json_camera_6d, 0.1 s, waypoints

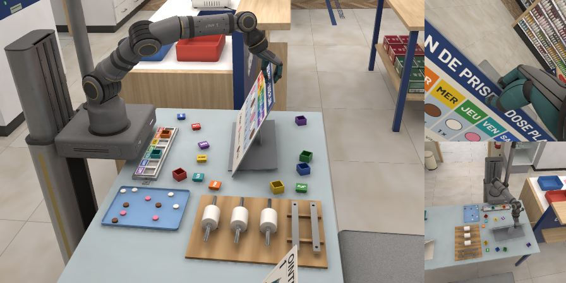R 191 -204 1467, -9 85 53, 99 15 -7, 0, tips 13 32 104, 17 43 105, 6 44 104. Base. Camera 1682, -5 -86 -51
{"arm": {"position": [0.191, -0.204, 1.467], "rotation": [0.139, -0.513, 0.847, 0.987, 0.146, -0.073], "gripper": 0.000, "thumb": [0.013, 0.032, 0.104], "index": [0.017, 0.043, 0.105], "middle": [0.006, 0.044, 0.104]}, "base": [0.000, 0.000, 0.000]}

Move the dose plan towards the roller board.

{"arm": {"position": [0.161, -0.213, 1.460], "rotation": [0.140, -0.514, 0.847, 0.986, 0.146, -0.074], "gripper": 0.000, "thumb": [0.019, 0.064, 0.086], "index": [0.015, 0.023, 0.094], "middle": [0.004, 0.034, 0.098]}, "base": [0.001, 0.000, 0.000]}
